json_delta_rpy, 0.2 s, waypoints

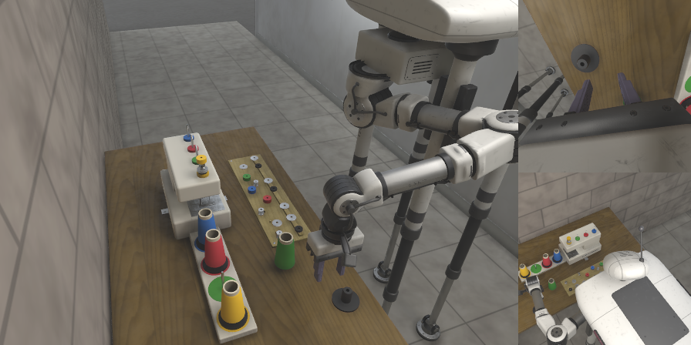R 499 312 86, 1 0 -100, 100 -1 1, 47. Base. Camera 846 795 775, -28 -76 -58, -94 34 0

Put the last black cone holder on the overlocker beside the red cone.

{"arm": {"position": {"x": -29.0, "y": 21.3, "z": -11.2}, "rotation": {"roll": 0.1, "pitch": 0.2, "yaw": 0.0}}, "base": {"forward": -0.1, "left": 0.0, "turn_left": 0.0}}
